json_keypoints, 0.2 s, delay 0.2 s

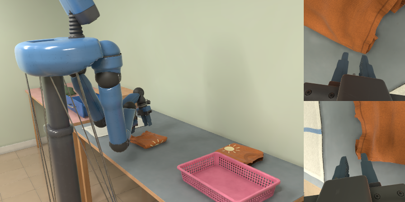R 383 191 84, 24 51 -82, 18 -86 -48, 28. L 530 214 82, 14 -19 -97, -32 92 -23, 26. Base. Camera -479 -1469 759, 51 82 -25, 84 -54 -6
{"right": {"points": [353.8, 129.4, 183.0, 378.2, 211.4, 95.5, 386.9, 170.3, 72.5]}, "left": {"points": [512.7, 236.5, 198.7, 522.5, 234.8, 77.0, 537.2, 192.4, 87.4]}, "base": [0.0, 0.0, 0.000]}

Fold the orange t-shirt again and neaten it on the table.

{"right": {"points": [354.1, 102.0, 195.9, 381.0, 175.9, 101.7, 394.4, 130.2, 83.5]}, "left": {"points": [514.5, 187.6, 210.4, 526.4, 197.3, 88.7, 539.5, 148.7, 96.8]}, "base": [0.1, -0.2, 0.000]}
